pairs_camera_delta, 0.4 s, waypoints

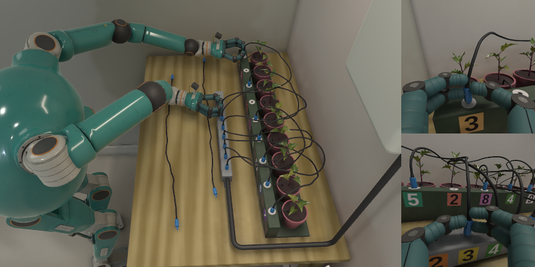R 87 -100 1278, 97 22 -11, -23 66 -72, 3, tips 0 -10 129, 12 9 130, -12 11 131. L 189 -347 1417, 99 9 -9, -12 84 -52, 3, tips 0 10 128, 12 -8 130, -12 -11 131. Base. Camera 1009, -1 -62 -78

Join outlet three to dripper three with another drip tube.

R: position x=-1 y=+10 z=+12 rotation rx=-0.3 ry=-0.5 rz=+0.3 grip=-3 thumb thumb_x=+0 thumb_y=+14 thumb_z=-10 index index_x=+0 index_y=-12 index_z=-8 middle middle_x=+0 middle_y=-15 middle_z=-9 | L: position x=+1 y=+8 z=+12 rotation rx=+0.1 ry=-0.4 rz=+0.2 grip=-3 thumb thumb_x=+0 thumb_y=-15 thumb_z=-10 index index_x=+0 index_y=+11 index_z=-7 middle middle_x=+0 middle_y=+16 middle_z=-9 | base forward=+0 left=+0 turn_left=+0.0
